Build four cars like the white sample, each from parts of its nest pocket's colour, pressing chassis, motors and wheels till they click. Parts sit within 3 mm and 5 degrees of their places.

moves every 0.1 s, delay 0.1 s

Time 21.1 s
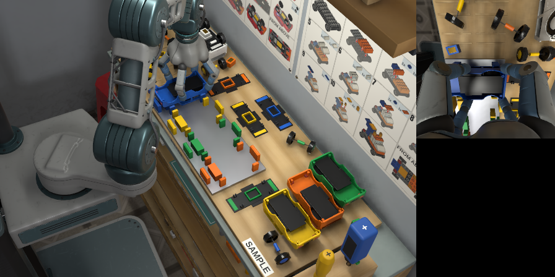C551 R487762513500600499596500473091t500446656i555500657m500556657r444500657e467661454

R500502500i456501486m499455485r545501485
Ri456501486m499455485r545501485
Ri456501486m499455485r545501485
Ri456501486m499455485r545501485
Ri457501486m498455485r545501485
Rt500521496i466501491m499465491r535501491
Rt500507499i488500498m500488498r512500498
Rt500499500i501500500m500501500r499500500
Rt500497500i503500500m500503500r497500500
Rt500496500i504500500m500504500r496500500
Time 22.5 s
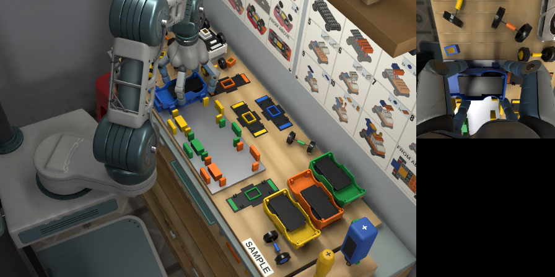C551 R486763513500600499596500473110t500435657i564500657m500564657r436500657e467661454

R500499500m500499500r501500500
R500498500
R500495500
R500491500
R501482499
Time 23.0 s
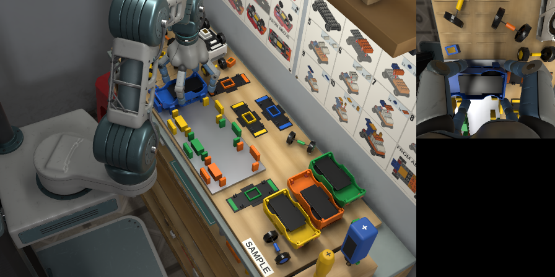C551 R486762513500600499596500473109t500436658i564500657m500564657r436500657e467661454

R503475495499499500500t500506500i494500500m500494500r506500500
R507477486499496501500t500512500i488500500m500488500r512500500
R512485476498493501500t500512500i488500500m500488500r512500500
R518492464497491501500t500512500i488500500m500488500r512500500
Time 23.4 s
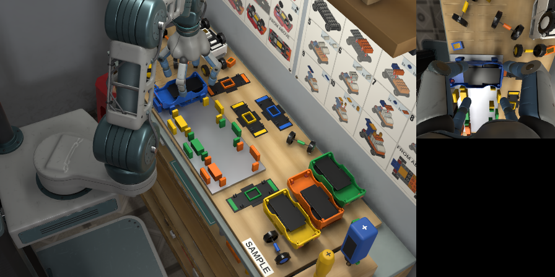C551 R488754510500600499597500476098t500442658i559500657m500559657r441500657e466658449

R522498456497489501500t500512500i488500500m500488500r512500500
R525500451497487502500t500511500i488500500m500488500r512500500
R526500448496486502500t500506500i495500500m500495500r505500500
R527500448496486502500t500503500i495500500m500495500r505500500
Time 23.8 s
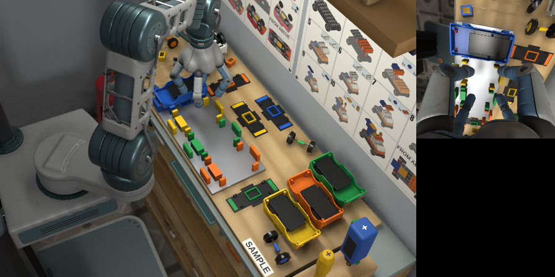C551 R497752493498600495600501492069t500457658i545500657m500545658r455500658e466657438

R526500448496485502500t500504499i495500499m500495499r505500499
R526500448496485502500t500510497i486500496m500486496r514500496
R526500448496486502500t500500499i499500500m500499500r501500500
R526500448496486502500t500497501
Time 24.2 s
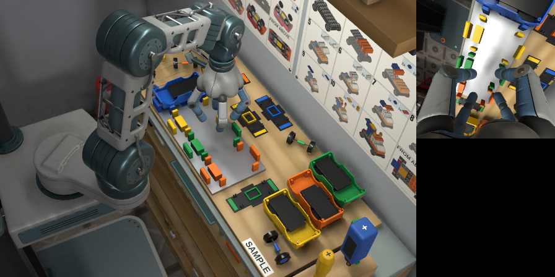C551 R508752470497599490599505513055t500464657i537500656m500537656r463500656e466656429

R527500448496486503500e504504484
R527500448497486503500
R526500448497486503500
R526500449496486503500
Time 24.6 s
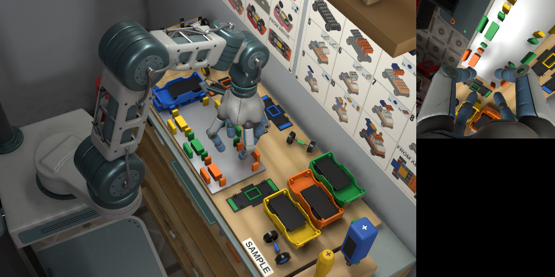C551 R519752448495599485594510533059t500461658i539500657m500539657r461500657e468657422

R526500449496486503500
R527500448496486503500
R527500448497486503500
R526500451497486503500
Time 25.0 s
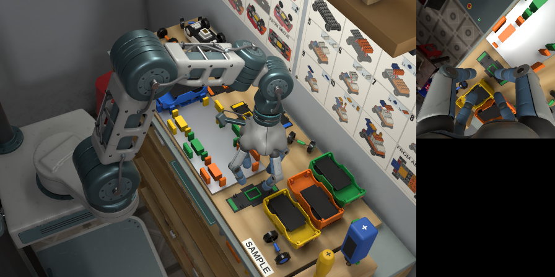C551 R530752425493598479585516551060t500461658i539500657m500539657r461500657e473659418

R524500454497487503500
R519500464497490503500
R514501474497493502500
R508500486498496501500
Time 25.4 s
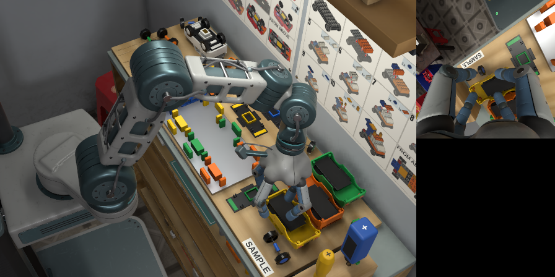C551 R540752406492597475573522564060t500461658i539500657m500539657r461500657e480662415

R504500494499498500500
R502503499
R500506501
R500507501
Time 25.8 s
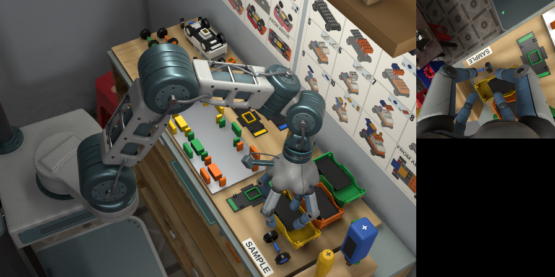C551 R542752402492596474570524567060t500461658i539500657m500539657r461500657e483663415

R500506500
R500504500
hold
hold
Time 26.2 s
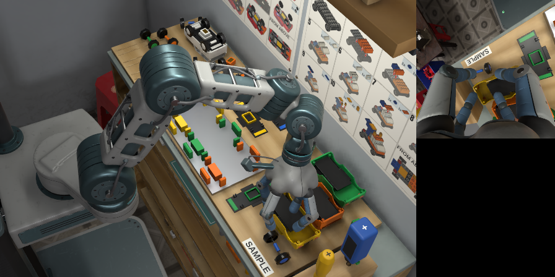C551 R542755402492596473570524567060t500461658i539500657m500539657r461500657e483663415

R500502502
R499505503
R499509502
R500511500
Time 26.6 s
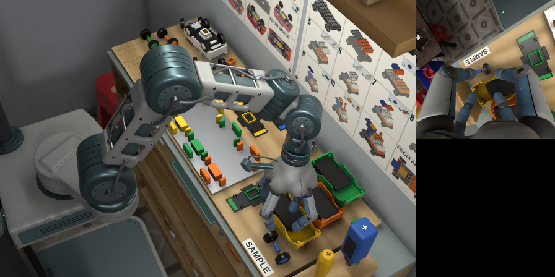C551 R542756403492596473570524567060t500461658i539500657m500539657r461500657e483664415

R500512500
R500510500
R500507500
R499507499
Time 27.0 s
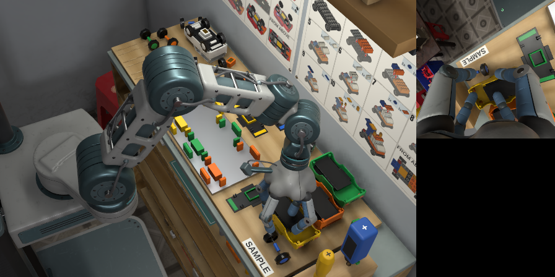C551 R542760403493596474570523567057t500461658i539500657m500537656r461500657e485664415

R498507497m500504502
R498506494m500506503
R498506489m500507504
R498506485m500508504e501505493
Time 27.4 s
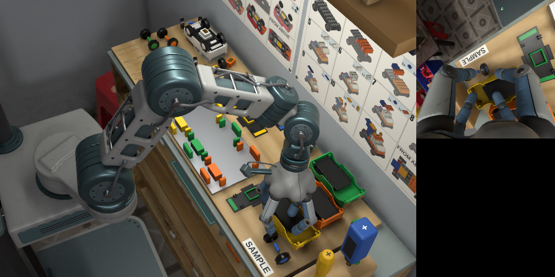C551 R542760402494597475570522567055t500461658i539500657m500535655r461500657e484664414

R498505486m500510504
R498505490m500511505
R499505495m500511504
R499504496m500512504
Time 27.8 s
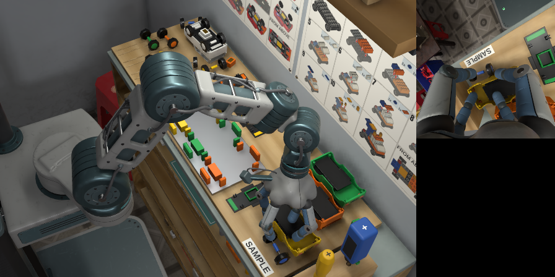C551 R542760399494597475570522568056t500461658i539500657m500535656r461500657e484665412

R499500496m500513504
R500495497
R500490499m500511503
R500487501
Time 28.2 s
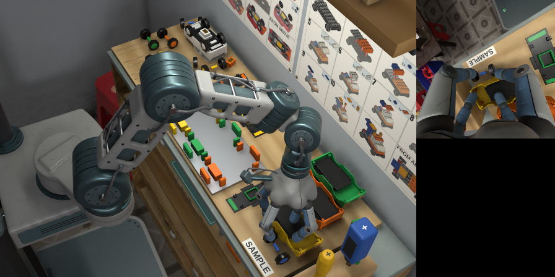C551 R542758398493596474570523567065t500461658i539500657m500545660r461500657e483665411

R500489501m500496499
R500495500m500492497
hold
R500499500m500495498
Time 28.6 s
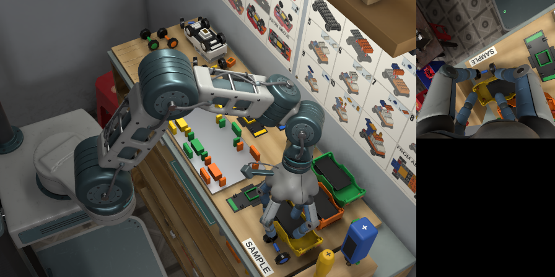C551 R542755398492596474570524567063t500461658i539500657m500543659r461500657e483664412

hold
R500500500
Rt500494500i506500500m500505500r494500500
R500500501500499500500t500482500i518500500m500518500r482500500
R501500502501498500500t500479500i522500500m500522500r478500500
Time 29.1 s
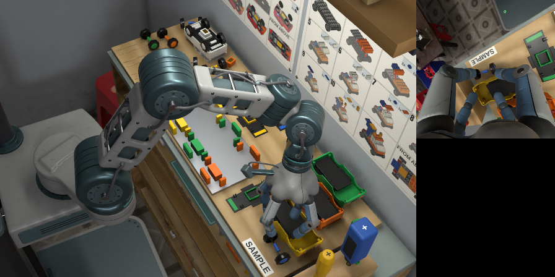C551 R542755398492596473570524567062t500459658i540500657m500540657r460500657e483664412

R502500505504494499500m500517500
R502500508508489499500i509500500r491500500
R503499511511483499500
R505499514513480498500t500499500
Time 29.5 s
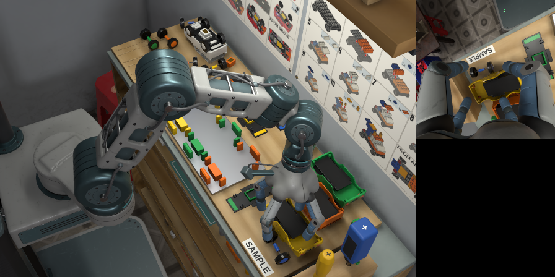C551 R542755400495598478564520574103t500439658i561500657m500561658r439500657e481663411

R505500516513478497500
R504500515512479496500
R504500512510483496500
R503501508508488497500
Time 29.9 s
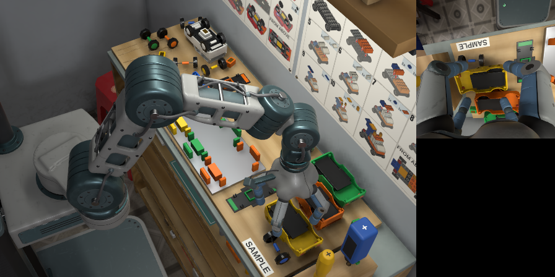C551 R545755407503600495539503592105t500438658i562500657m500562658r438500658e477662405

R502504504505493498500
R501507502
R500508501
R500506500
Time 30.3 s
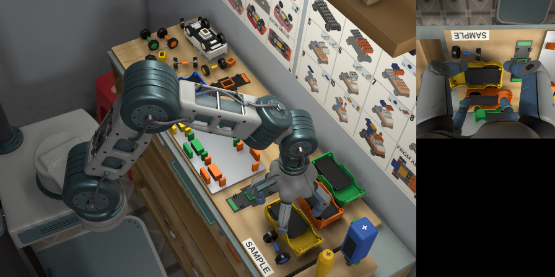C551 R546756409506600503527495596105t500438658i562500657m500562658r438500658e476662403

R500503500
hold
hold
hold
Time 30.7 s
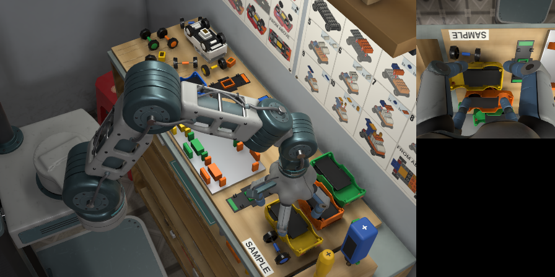C551 R546758409506600503528495596105t500438658i562500657m500562658r438500658e477662403

R500504500500499500500
R499509500
R500514500
R501515501
R500513501
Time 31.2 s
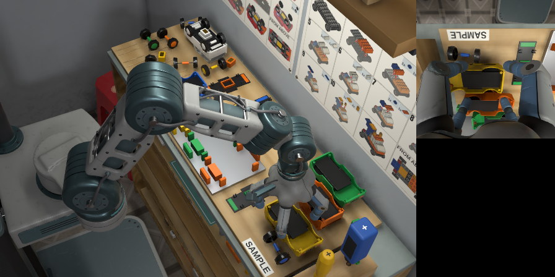C551 R546761409506600503527495596105t500438658i562500657m500562658r438500658e478663403

R500508500
hold
R500501500
Rt500506500i495500500m500494500r506500500
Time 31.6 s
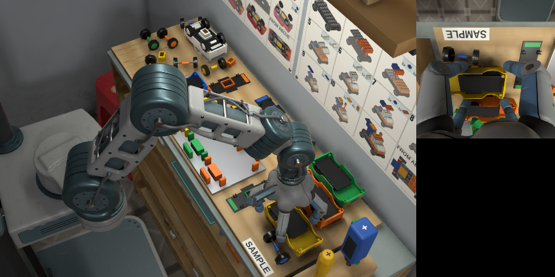C551 R546765410506600503527495596105t500438658i562500657m500562658r438500658e479664403

Rt500510500m500490500r510500500
Rt500505500i495500500m500495500r505500500
Rt500501500i498500500m500499500r501500500
Rt500514497i477500496m500478496r522500496
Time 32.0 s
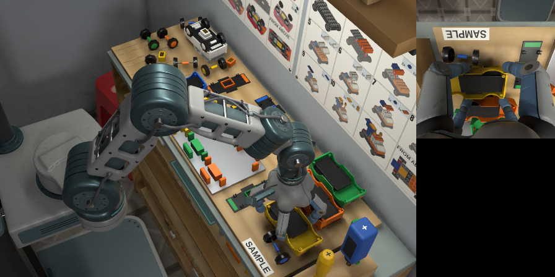C551 R546765410506600503527495596095t500443658i558500657m500557658r443500658e479664403

Rt500529493i456500488m500457488r543500488
Rt500539488i444500478m500444477r557500477
Rt500537488
Rt500535489i447500479m500447478r554500478
Rt500533490i449500481m500449480r551500480
Rt500532491i451500482m500451482r550500482
Rt500531492i452500483m500452483r548500483
Ri453500484m500453483
Rt500530492i454500484m500454484r547500484
R500496500
R500490500
R499479503500501500500
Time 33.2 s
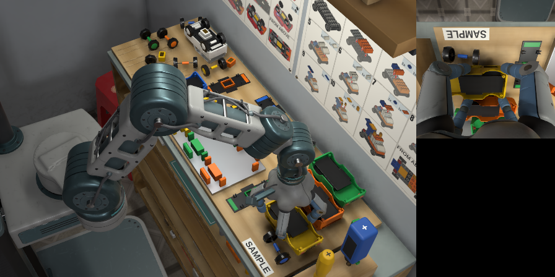C551 R546764410506600503527495596090t500446657i555500657m500555657r444500657e479664403

R496470507500503500500
R491469517500508500500
R484475528500514501500
R478486539500521502500e482492512
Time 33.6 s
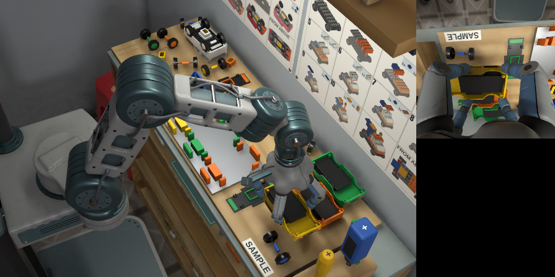C551 R543753415507600503535495594090t500446657i555500657m500555657r444500657e474660405

R473495548500526501500e483493514
R470499552500528501500e485493516
R470499554500529501500
R470500554500529501500
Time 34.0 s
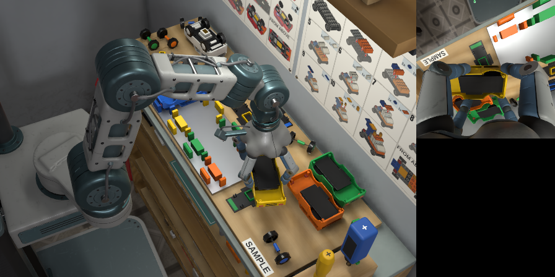C551 R531750435506600500567496574090t500446657i555500657m500555657r444500657e466657411

R469500553500529501500
R469500553500529501500
R469500554501529500500
R470500554500529500500
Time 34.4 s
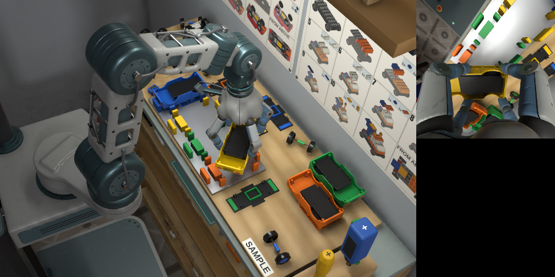C551 R518750458505600497592496539090t500446657i555500657m500555657r444500657e463655419

R470500553500529500500
R470500553500529500500
R471500550500528500500
R475500543500523500500
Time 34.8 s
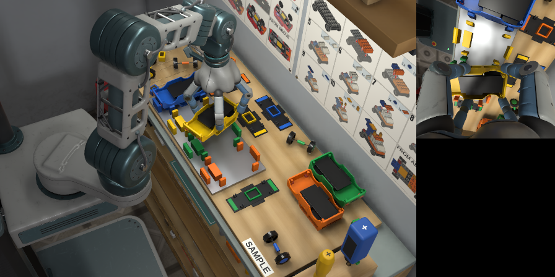C551 R505750480504600495600496498090t500446657i555500657m500555657r444500657e464655429

R481501534500518499500
R488503521500512499500
R494505510501506500500
R498506503
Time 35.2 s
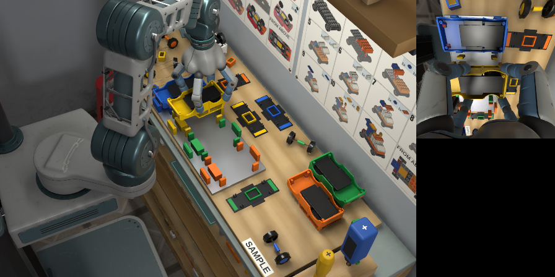C551 R498751493504600493597494474090t500446657i555500657m500555657r444500657e465655439

R500506500
R500504500
hold
hold
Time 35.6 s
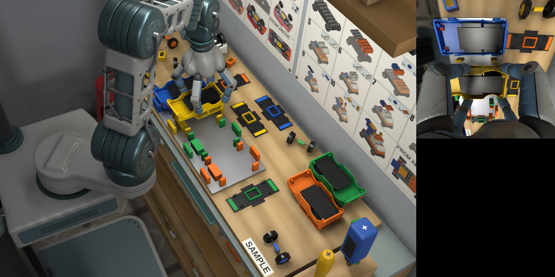C551 R498753493504600494596495474090t500446657i555500657m500555657r444500657e465656440

R500504500e501504499
R499508500501501500500
R499512499
R499514500
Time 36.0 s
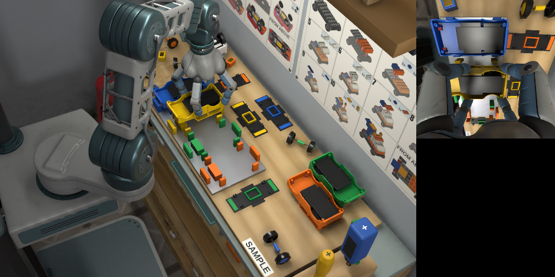C551 R498756493504600495596495473090t500446657i555500657m500555657r444500657e466657440

R500515500
R501513500
R500511499
R500508500
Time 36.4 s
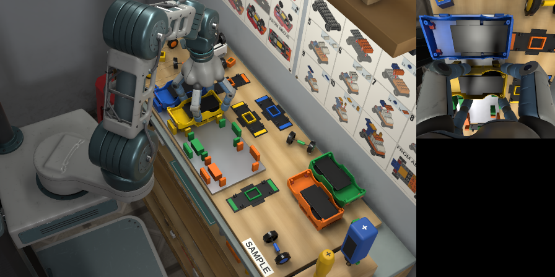C551 R498762493504600495596495473090t500446657i555500657m500555657r444500657e467658442

R500504500
R500502500
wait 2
Rt500515498i475500495m499475495r525500495
Rt500500499i499500500m500499500r499500500
R500501500500500500500t500498500i502500500m500502500r498500500
Rt500497500i504500500m500504500r496500500
Rt500493501i507500500m500507500r493500500
R500501500t500492501i507500500m500507500r493500500
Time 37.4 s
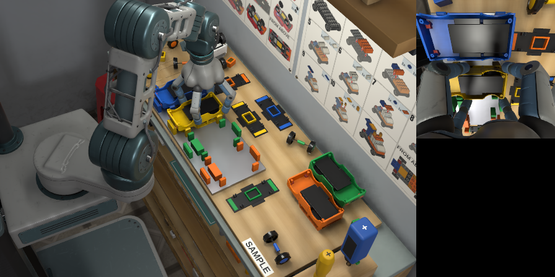C551 R498763493504600495596495473097t500442657i559500657m500558657r441500657e467658443

Ri505500500r495500500
Rt500499500i501500500m500502500r499500500
Rr501500500
R500499500i499500500m500499500
R500497500
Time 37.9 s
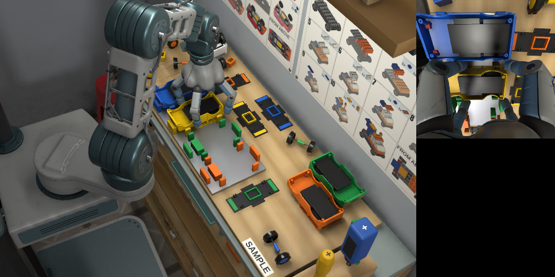C551 R498763493504600495596495473109t500436657i564500657m500564657r436500657e468658443

R500493500
R501486499
R502478498
R507477492501502500500t500512500i488500500m500488500r512500500
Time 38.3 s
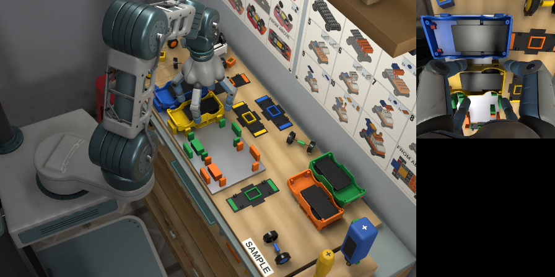C551 R498759493504600495596495473109t500436657i564500657m500564657r436500657e467657442

R515483484502504500500
R524491474504506500500t500512500i488500500m500488500r512500500
R532497466505508499500t500512500i488500500m500488500r512500500
R537499460506509499500t500512500i488500500m500488500r512500500
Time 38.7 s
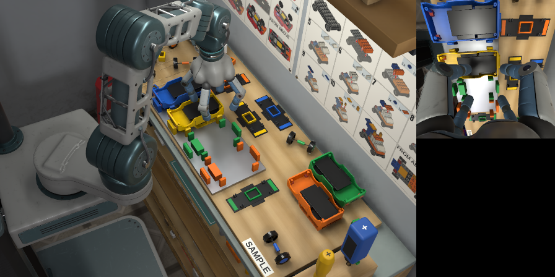C551 R505753485504600499594496466084t500449657i552500657m500552658r448500657e466656434

R539500457506510499500t500503500i496500500m500497500r503500500
R540500456507510500500t500510497i484500496m500484496r516500496
R541500456507510500500t500503500i495500500m500495500r505500500
R541500455507510500500t500511497i484500495m500483495r517500495
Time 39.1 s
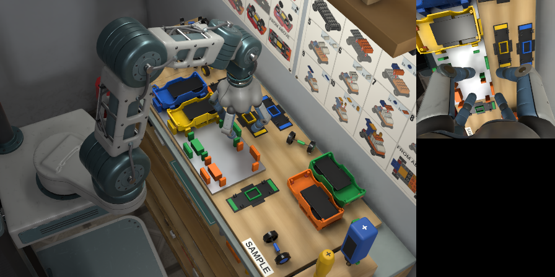C551 R522753467504600508588500453060t500460656i539500656m500539656r461500656e467656424

R540500456506510500500t500523492i468500486m500467485r532500486
R540500457506510500500t500498501i504500501m500504501r496500501e518509479
R541501457507510500500i513500505m500514505e521511478
R540501456507509500500r480500508
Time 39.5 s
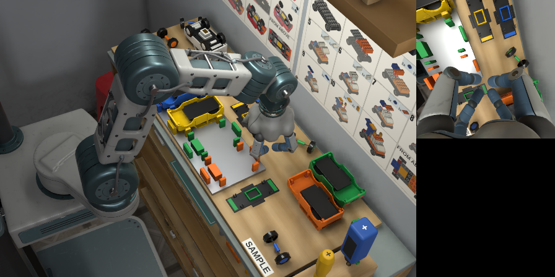C551 R539753449506598517581505441035t500470654i525500652m500524652r475500652e473658416

R538500459507509501500
R532500465506508501500
R525500472504506500500
R517500482502504500500
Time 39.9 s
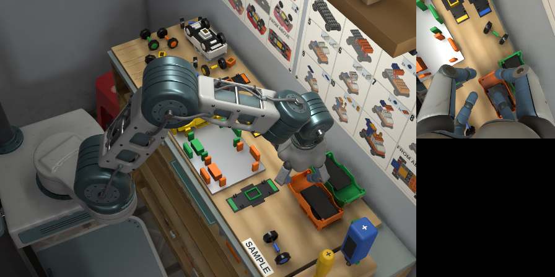C551 R554753432507597525573513432059t500461657i539500657m500539657r461500658e484664407

R509500492501502500500
R503502498
R500504500
R499506501
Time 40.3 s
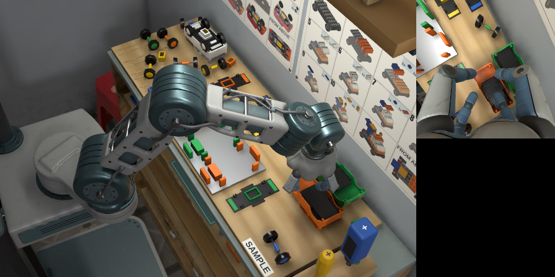C551 R558753429507596526571514431059t500461657i539500657m500539657r461500658e487666405

R500507500
R500505500
R500503500
hold
